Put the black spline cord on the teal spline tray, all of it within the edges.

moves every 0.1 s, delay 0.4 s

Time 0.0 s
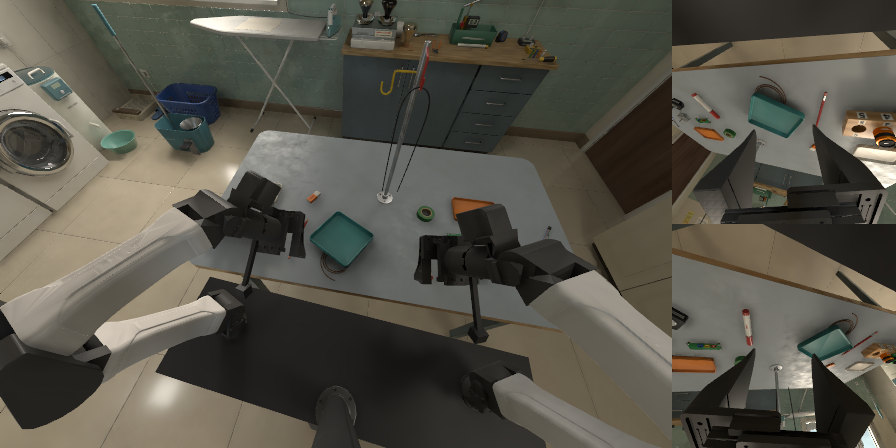C557 R556633296482589541402479503075 L471633312536587533407530523075

hold
L505495505502500500500
L513487514506501500493
L523477523510501499500
L531471529513502499495
L536466532515502499500
L538464535516502499495
L539462537516502498500
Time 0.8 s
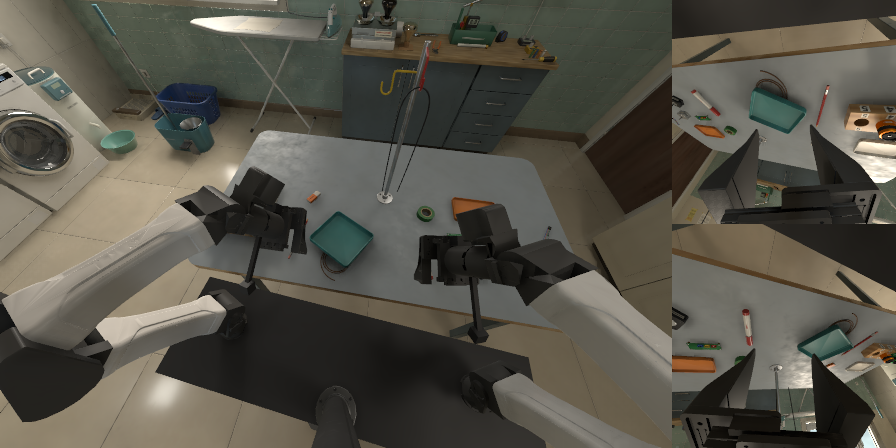C557 R556633296482589541402479503075 L474630315536586537408528526068

L539462539516502499495
L539462539516503499500
L538462537516503499495
L537462535516502499500
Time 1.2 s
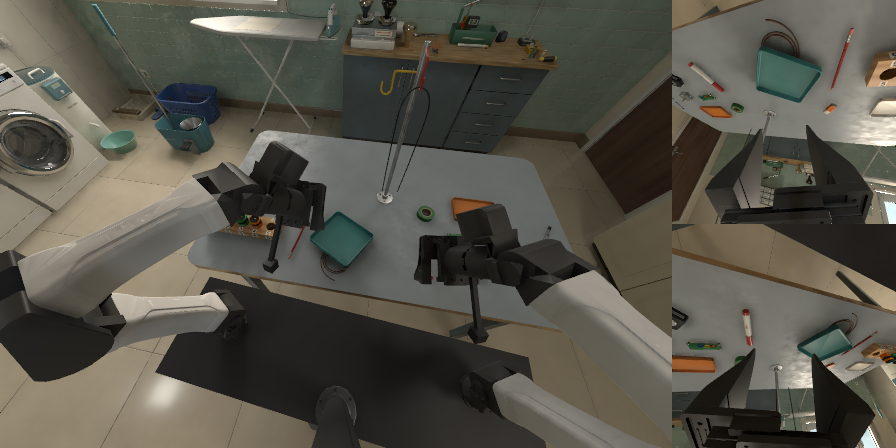C556 R557632299482589542402479504075 L490614333540575553409523535058

L537460533516502499495
L538461534516502499500
L540462536517503499495
L540464536517503499500
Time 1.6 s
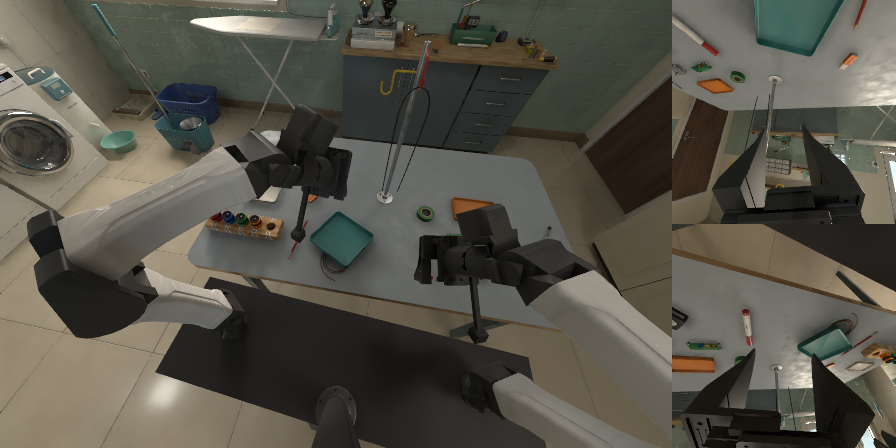C557 R556633296482589541402479503075 L504601344542561567410516541048

L537465533515502500500
L532467530513501500500
L528471526512501499500
L518481518508501500500
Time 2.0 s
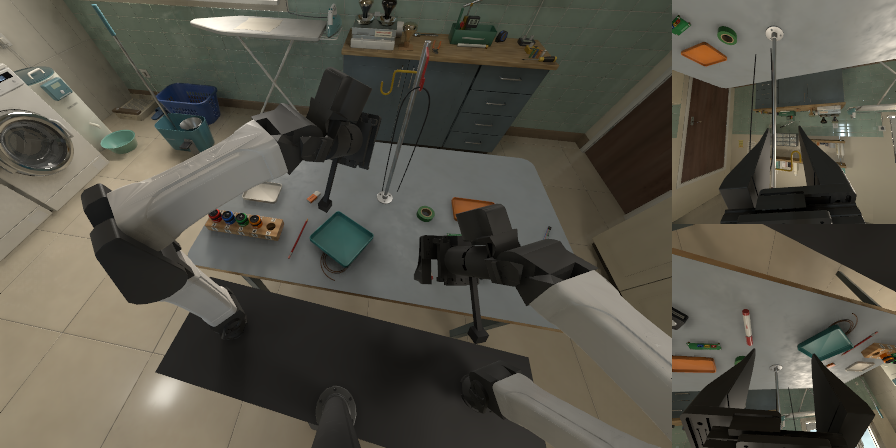C557 R556633296482589541402479503075 L519586358545544577412507547038

L509492509504501500497
L504498503501501500497
hold
hold
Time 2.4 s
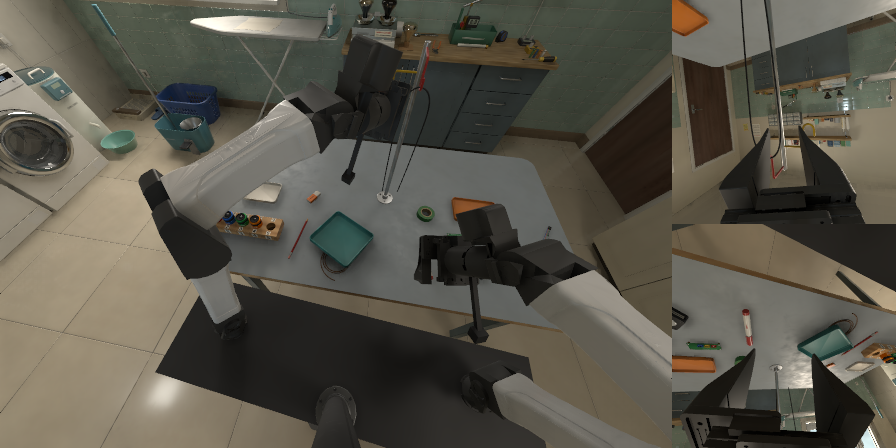C557 R556633296482589541402479503075 L529575368547532582413501549038

hold
L506503508
L511506516500500500497
L517510523
L518513527500500501500
L517511527
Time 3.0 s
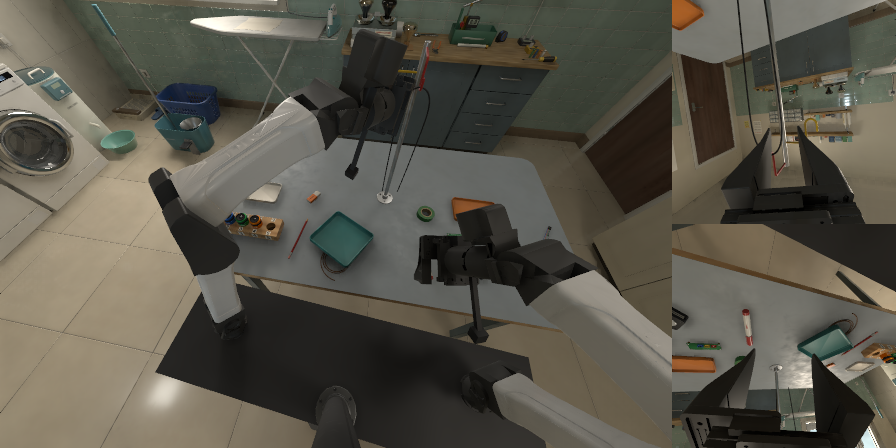C557 R556633296482589541402479503075 L529574369547531583413500550035

L514509522500500501468
L509506513
hold
hold
